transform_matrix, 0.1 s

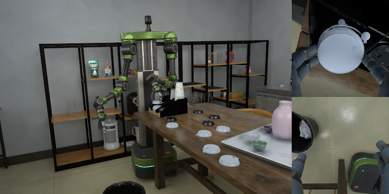R 464 -544 693, 0 0 -100, -97 -26 0, 126, tips 0 -74 145, 12 73 147, -12 73 147. L 304 -9 877, 0 0 -100, 87 50 0, 78, tips 0 48 146, 12 -47 146, -12 -46 146. Base. Camera 2313 -525 1276, -97 20 -17, 21 98 -5
right matrix: 0.257 -0.966 -0.002 0.464 -0.966 -0.257 -0.001 -0.544 0.000 0.002 -1.000 0.693; gripper: 0.126; thumb: 0.000 -0.074 0.145; index: 0.012 0.073 0.147; middle: -0.012 0.073 0.147
left matrix: -0.496 0.868 -0.003 0.304 0.869 0.496 0.000 -0.009 0.002 -0.002 -1.000 0.877; gripper: 0.078; thumb: 0.000 0.048 0.146; index: 0.012 -0.047 0.146; middle: -0.012 -0.046 0.146
base: 0.000 0.000 0.000

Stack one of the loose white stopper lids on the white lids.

right thumb: 0.000 -0.075 0.145; index: 0.012 0.074 0.146
left matrix: -0.495 0.869 -0.002 0.305 0.869 0.495 -0.002 -0.008 -0.001 -0.003 -1.000 0.856; gripper: 0.063; thumb: 0.000 0.038 0.146; index: 0.012 -0.040 0.146; middle: -0.012 -0.038 0.146
